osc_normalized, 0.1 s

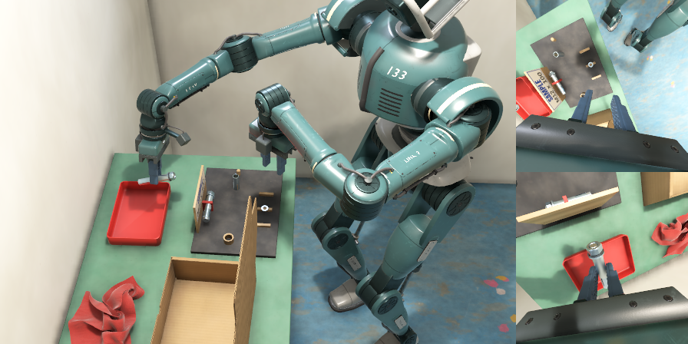R 649 -188 143, 18 20 -96, 57 78 27, 16. L 402 -2 237, -1 -1 -100, -39 92 -1, 34. Base. Camera 919 1006 1413, -29 -62 -73, -89 45 -2

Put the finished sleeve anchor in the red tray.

[0.032, -0.047, -0.046, -0.085, -0.031, 0.073, 1.00, 0.000, 0.000, 0.000, 0.000, 0.000, 0.000, 0.37, 0.000, 0.000, 0.000]
